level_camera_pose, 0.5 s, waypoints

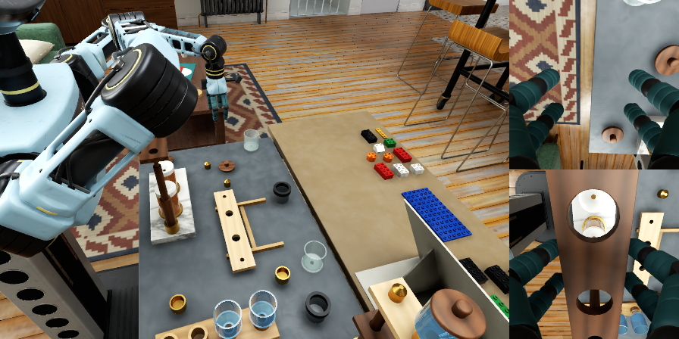R -245 430 648, 0 100 0, 96 0 26, 55, tips 18 -36 131, 19 35 131, -19 35 131, -19 -35 131. L -120 581 964, 0 100 0, 31 0 -95, 61, tips 19 38 131, 19 -39 131, -19 -39 131, -19 39 131. Base. Camera 731, 1 67 75, 100 -2 0
R439608412500600500596500526055t500500500i500500500m500500500r500500500 L470645491500600500531500405061t500500500i500500500m500500500r500500500 B500500500

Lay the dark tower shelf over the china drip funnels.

R438611412500600500596500527039t500511499i500480497m500481497r500519497 Lm500499500
